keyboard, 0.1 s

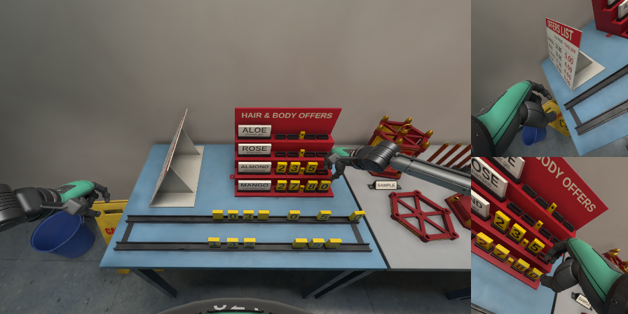R 339 528 438, 0 100 3, -2 -3 100, 30, tips 15 24 124, 24 69 126, 6 70 126, -10 40 66, -22 39 60. L -378 482 263, 0 100 0, 0 0 -100, 5, tips 15 -39 124, 21 -82 125, 6 -37 72, -10 -40 66, -22 -39 60. Base. Head 0 46. Camera 668, 0 72 69, 100 0 0

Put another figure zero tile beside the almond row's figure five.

R> d13 f7 s19 k1 x1 L> x1
